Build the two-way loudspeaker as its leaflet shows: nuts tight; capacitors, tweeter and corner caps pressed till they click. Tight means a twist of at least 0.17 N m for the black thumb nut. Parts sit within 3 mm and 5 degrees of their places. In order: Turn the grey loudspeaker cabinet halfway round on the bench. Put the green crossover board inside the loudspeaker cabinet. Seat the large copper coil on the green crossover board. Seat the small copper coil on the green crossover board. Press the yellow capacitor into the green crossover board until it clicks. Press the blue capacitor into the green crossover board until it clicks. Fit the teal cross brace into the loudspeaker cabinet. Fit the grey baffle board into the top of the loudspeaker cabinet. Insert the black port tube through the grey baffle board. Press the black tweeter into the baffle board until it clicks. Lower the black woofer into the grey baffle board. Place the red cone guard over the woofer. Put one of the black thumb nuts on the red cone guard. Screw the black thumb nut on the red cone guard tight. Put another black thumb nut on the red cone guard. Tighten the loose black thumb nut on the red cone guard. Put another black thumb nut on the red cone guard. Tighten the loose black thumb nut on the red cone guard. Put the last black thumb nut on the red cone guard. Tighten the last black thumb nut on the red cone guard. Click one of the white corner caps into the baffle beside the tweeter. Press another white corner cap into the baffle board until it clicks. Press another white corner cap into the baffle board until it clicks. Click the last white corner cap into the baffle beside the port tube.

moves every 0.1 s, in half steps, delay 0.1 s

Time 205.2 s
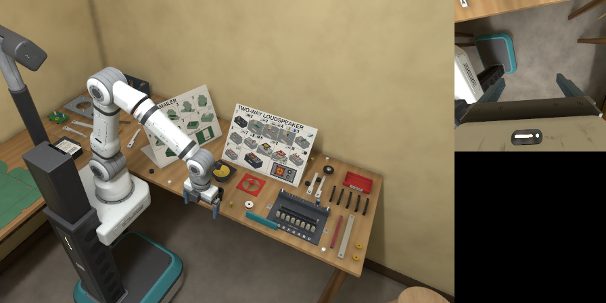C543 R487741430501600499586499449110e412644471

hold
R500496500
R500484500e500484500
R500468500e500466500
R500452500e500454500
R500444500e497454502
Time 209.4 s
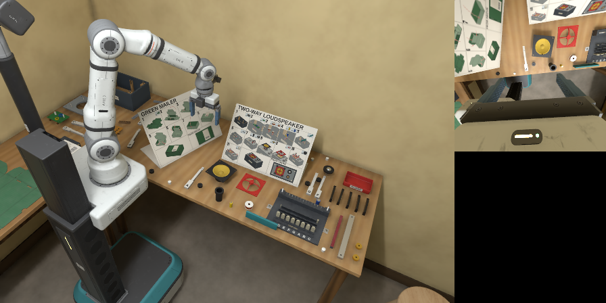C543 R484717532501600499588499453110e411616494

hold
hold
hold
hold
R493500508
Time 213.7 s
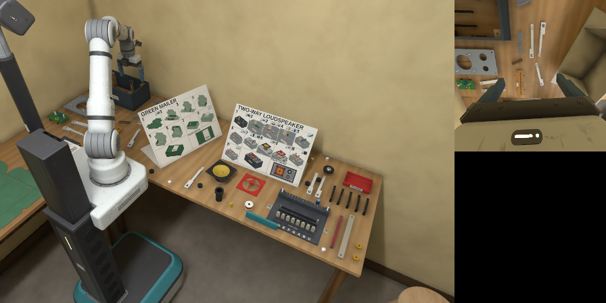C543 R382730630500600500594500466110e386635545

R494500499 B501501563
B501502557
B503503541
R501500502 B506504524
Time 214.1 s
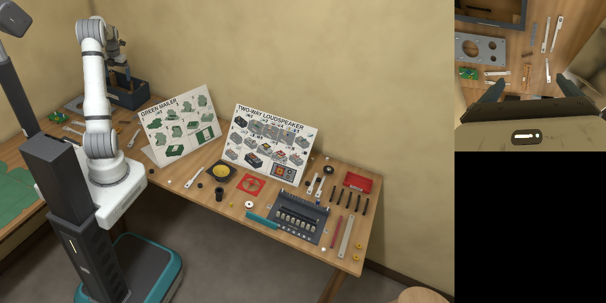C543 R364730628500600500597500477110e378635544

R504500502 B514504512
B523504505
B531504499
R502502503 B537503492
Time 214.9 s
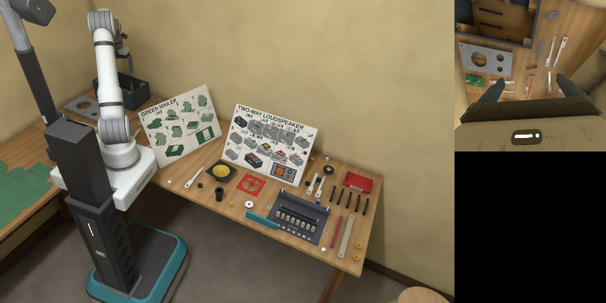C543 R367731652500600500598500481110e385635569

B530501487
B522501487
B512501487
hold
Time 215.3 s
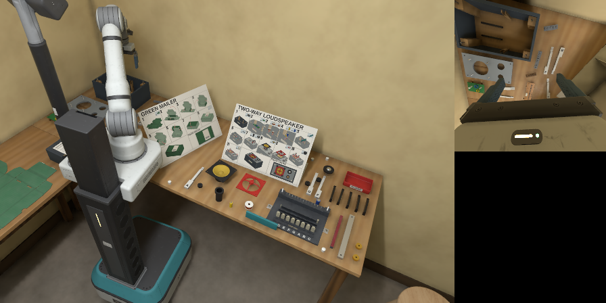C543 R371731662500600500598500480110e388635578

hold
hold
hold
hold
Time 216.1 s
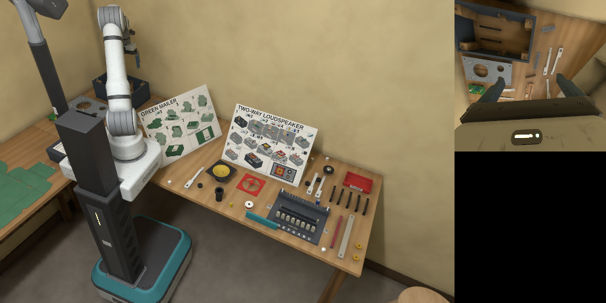C543 R372731662500600500597500475103e389635578

R475522511500534500460
R473526510500538500460
R471526511500540500460
R471528511500540500460
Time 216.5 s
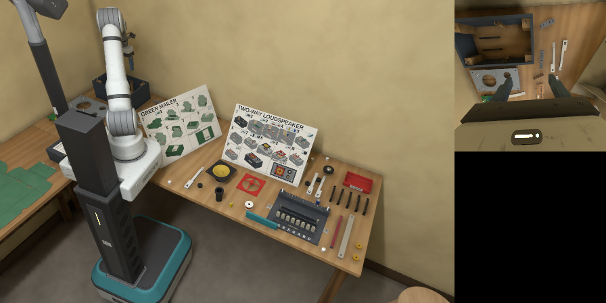C543 R366736664500600500587500451067e386639582

R472528513500540500463
R474528512500540500500
R473526510500540500500
R471526511502540499500
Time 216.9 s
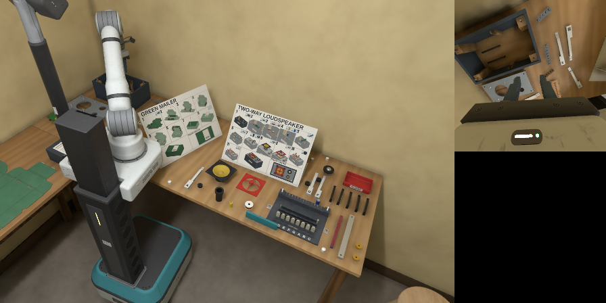C543 R361742666500600500569500428031e382643586

R472526513502540499500
R471528511500540500500
R471528511501540502500
R473528510500540500500
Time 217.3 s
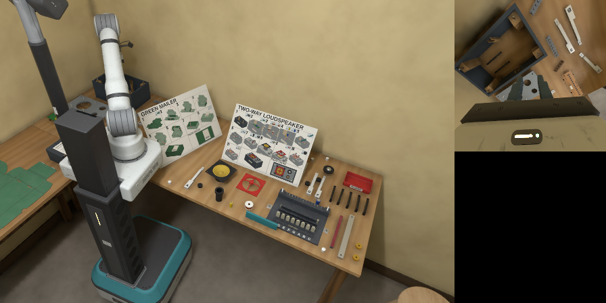C543 R355748669500600500546500411030e379648589

R474526512500540500500
R472526513500540500500
R471526511500540500500
R473528510500540500500
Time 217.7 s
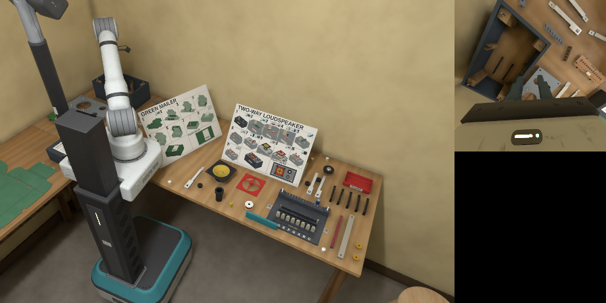C543 R349754671500600500519500402030e375653593

R474528512502540499500
R472528513502540499500
R471526511501538502500
R473526510501538502500
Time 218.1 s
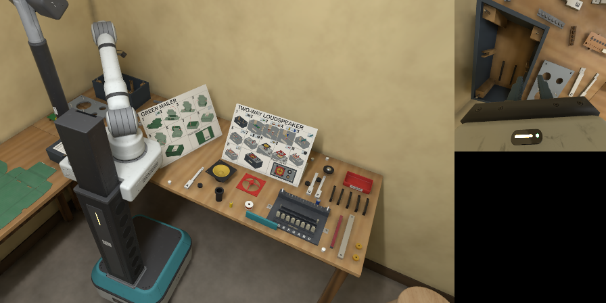C543 R343759674500600500490500400030e372659596

R474526512500540500500
R473526510500540500500
R473526510500538500500
R479520508500530500500
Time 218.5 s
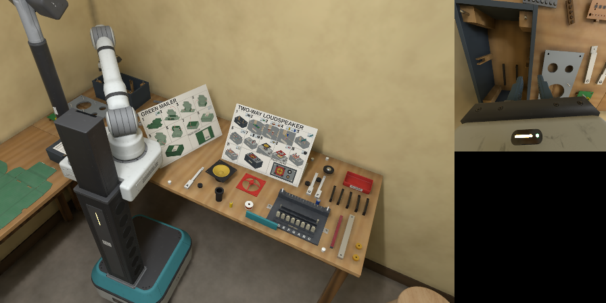C543 R338765676500600500463500407030e369665598

R486514505500520500500
R492506503
R498502501
hold
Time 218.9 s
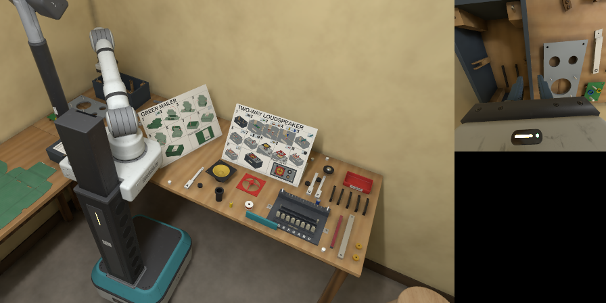C543 R336767677500600500455500411030e367668599

R500500500500502500500
hold
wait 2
R500506500
R498516501
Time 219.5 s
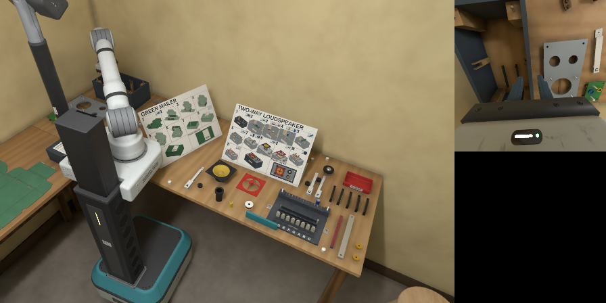C543 R336767677500600500454500411030e367668600

R497532502
R497542502
R498546501
R498544501
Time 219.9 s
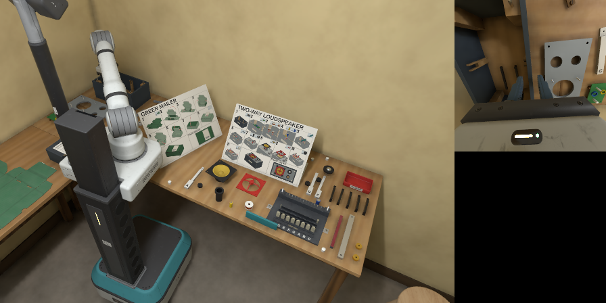C543 R335774677500600500454500411030e366673602

R500544500
R500542500
R502534499
R500524500
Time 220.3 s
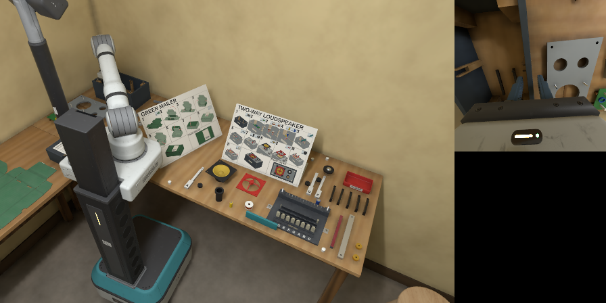C543 R335783677500600500454500411030e365678603

R500512500
hold
hold
hold
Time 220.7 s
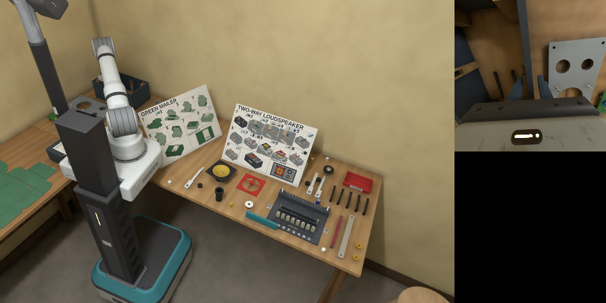C543 R335785678500600500454500411030e365679604

hold
hold
hold
R502500499502500499470
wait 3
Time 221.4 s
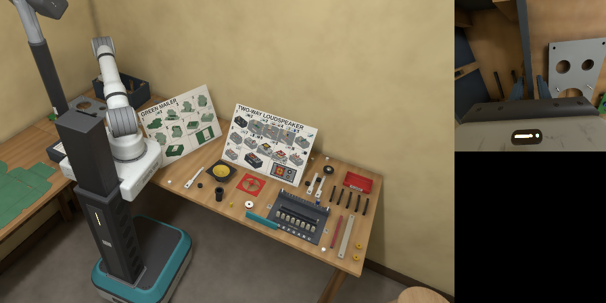C543 R335785677500600501454501411018e365678604

hold
hold
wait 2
R500492500
R500482500
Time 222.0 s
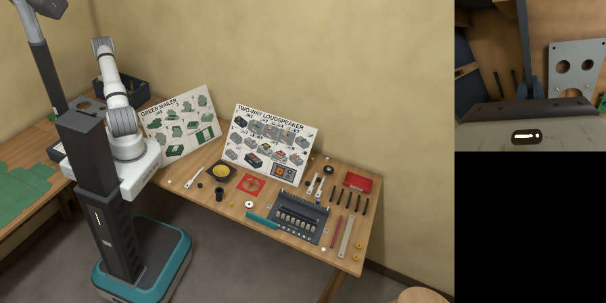C543 R335785677500600500454501411010e365678604

R498464497
R497440492500498500500
R501428484506488498500
R508434474512474496500
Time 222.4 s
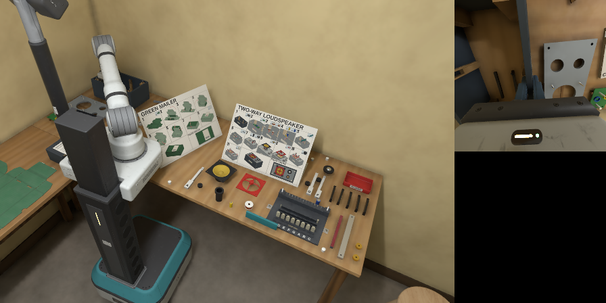C543 R335778675498600496457496410010e367674602

R514440465509466496500
R517454465508464494500
R519466471510464493500
R520478473509462496500
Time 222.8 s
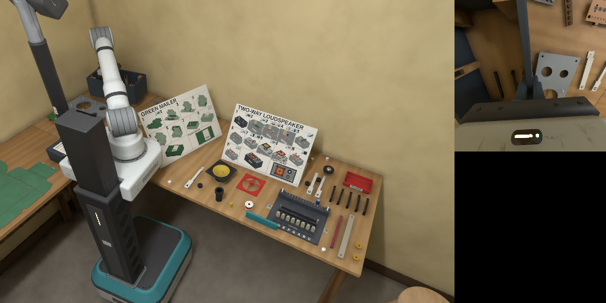C543 R338771668499600498483497401010e368663597

R521480477510464497500
R525482484510464497500
R527484485509464496500
R526486488509464498500
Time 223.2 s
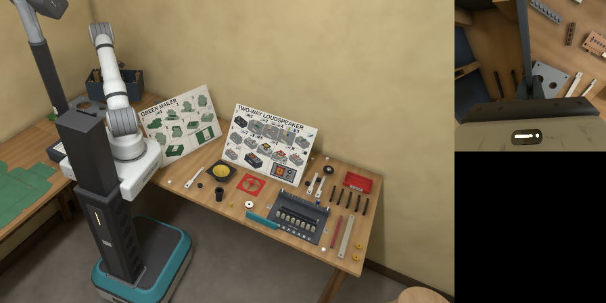C543 R343770664501600498512498401010e370658594

R524488492510464500500
R525488497510464500500
R526488501510464500500
R527488503510464503500
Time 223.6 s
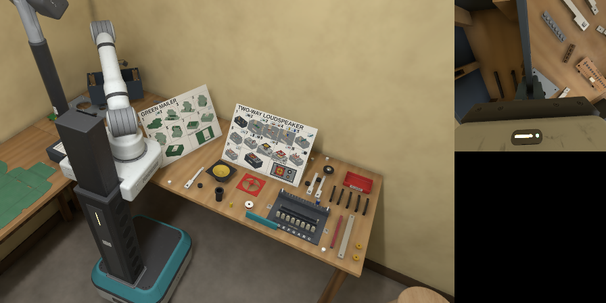C543 R347770663501600499539498408010e373656594

R526488505510466503500
R526488508510466503500
R523488511510464503500
R522488513511462505500
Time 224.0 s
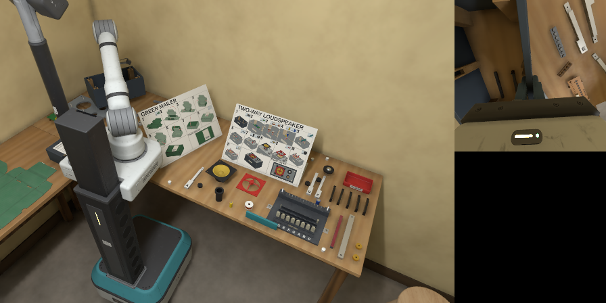C543 R353770664501600499563499422010e375655594

R523486515509464506500
R522486516508464507500
R519488519506464505500
R518488521508464504500
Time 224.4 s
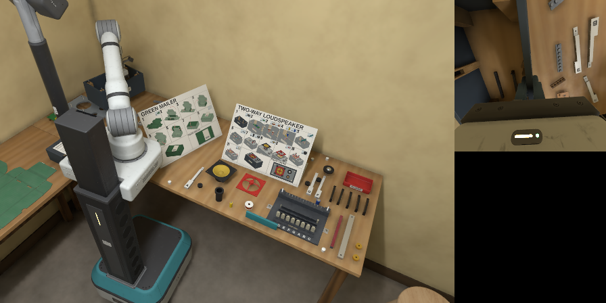C543 R358770667501600500582499443010e378656596

R517488523508464507500
R514488522506464508500
R514488522506464508500
R513486525506464508500
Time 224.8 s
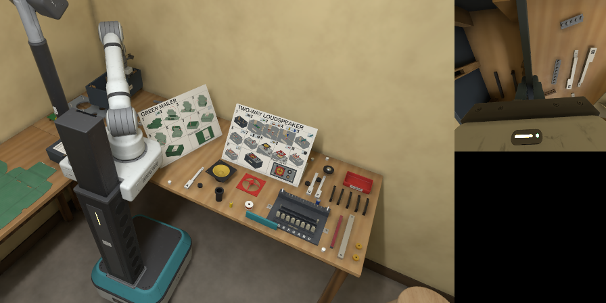C543 R361770672501600501595499468010e380658598

R509486526504464509500
R507488527503464508500
R505488526503464508500
R505488526503464508500
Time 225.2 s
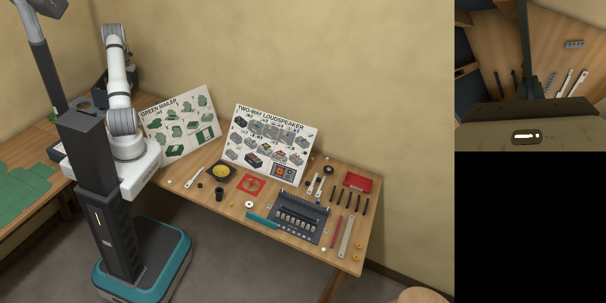C543 R363770678501600501600499496010e381662600

R503486528503464510500
R503488528502464509500
R498488528502464509500
R497488527500464507500
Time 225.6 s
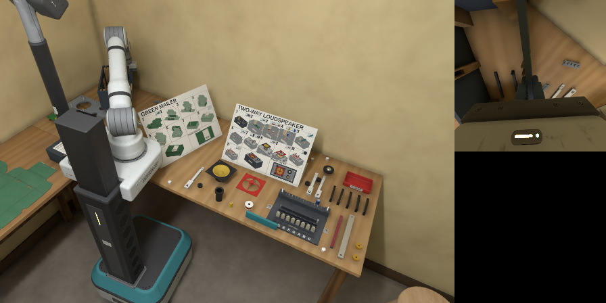C543 R364770684500600502597499524010e382667603

R496486528499462508500
R496486528499464508500
R494488529502464509500
R490488527502464509500
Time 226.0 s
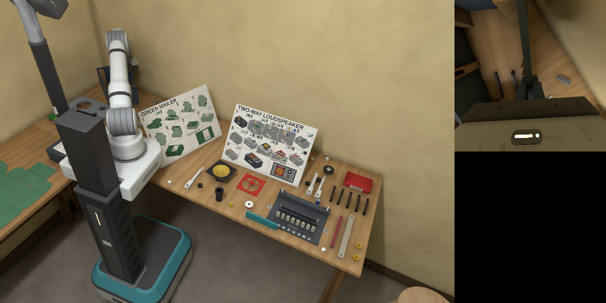C543 R363770691500600502586499551010e381673606

R489490525499462508500
R488492524498464507500
R488496524498464507500
R485498521498464507500
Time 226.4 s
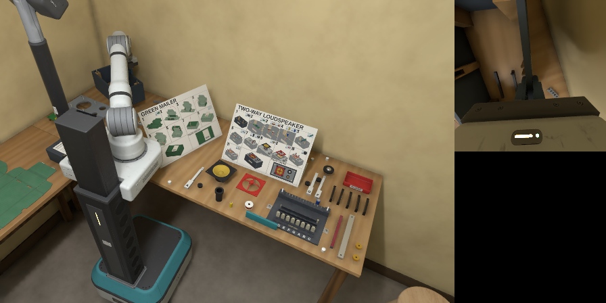C543 R361771697499600504568498573010e380680609

R485506516495464506500
R485516513496468505500
R487530509496478505500
R494540502495490506500
